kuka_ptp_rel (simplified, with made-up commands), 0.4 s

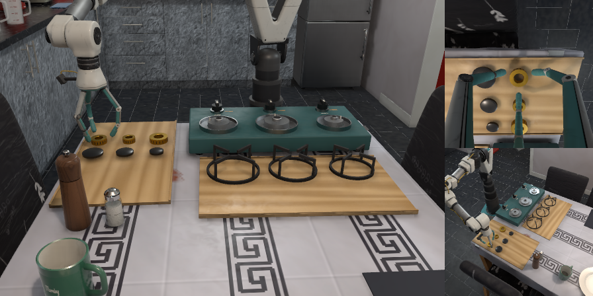R joints 81 99 -99 76 -83 70 20, 332 -698 39, 0 0 -100, -72 70 0, 67, tips 0 -40 200, 34 20 200, -35 20 200. Torso joints 319. Base. Camera 1538 -694 549, -86 28 -44, 30 95 1

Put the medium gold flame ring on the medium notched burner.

PTP_REL {A1 -0.97, A2 -0.55, A3 -1.04, A4 -0.49, A5 0.81, A6 -1.88, A7 -0.24}
GRIP(63.2)
SET_thumb({thumb_x 0.0, thumb_y 4.0, thumb_z 0.0})
SET_index({index_x -3.2, index_y -2.2, index_z 0.0})
SET_middle({middle_x 3.5, middle_y -2.7, middle_z 0.0})
